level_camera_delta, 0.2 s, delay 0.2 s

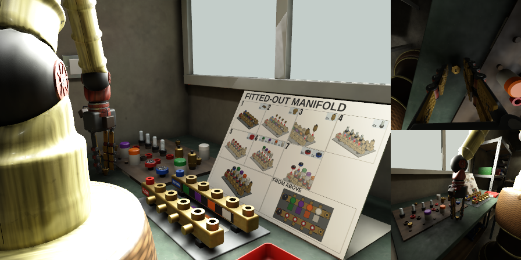R -303 331 971, 0 100 -1, 53 1 85, 33. Base. Camera 1215, -1 22 97, 100 3 0

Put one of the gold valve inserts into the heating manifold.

R500500500500500500482 B500500500
